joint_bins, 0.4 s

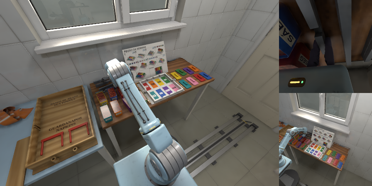R joints -7 61 -13 61 -5 69 65, 727 12 18, 0 1 -100, 100 0 0, 13. Torso joints 472. Base. Camera 11 147 660, 61 -32 -72, -46 -89 0

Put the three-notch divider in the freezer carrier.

133 105 124 134 117 153 113 1 128 128 128 128
